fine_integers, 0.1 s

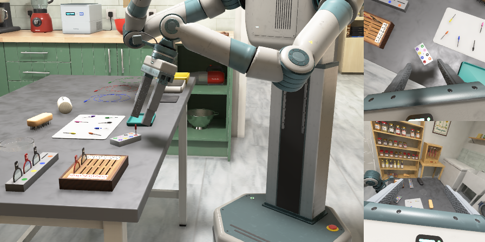R 591 -293 432, 92 28 -28, 31 -95 5, 128. L 747 -16 68, 37 -14 -92, -35 -94 0, 81. Camera 1500 879 393, -69 -67 -28, -70 72 0
59111,-29297,43168,-23685,-4177,-17872,12800,74657,-1636,6790,29604,-5409,6077,8107

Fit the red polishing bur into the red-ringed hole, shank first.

59092,-29318,43168,-23686,-4185,-17887,12800,73543,-1193,11178,29620,-5405,6044,9507
